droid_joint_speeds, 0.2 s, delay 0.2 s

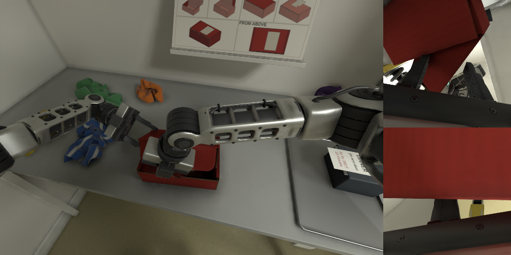R joints 75 8 -98 104 68 -65 100, 320 111 933, 3 34 -94, -2 -94 -34, 0. L joints 50 42 -66 58 143 -93 35, 422 169 949, -36 -90 -23, 72 -42 55, 57. Torso joints 488. Base. Head 5 49. Camera 114 7 1359, 66 6 -75, 9 -100 0

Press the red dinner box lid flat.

[0.00, 0.00, 0.00, 0.03, -0.02, -0.01, 0.04, 1.00, 0.08, 0.49, -0.09, 0.54, 0.23, 0.28, 0.37, 0.45, 0.000, 0.000, 0.000, 0.00, 0.00, 0.00]
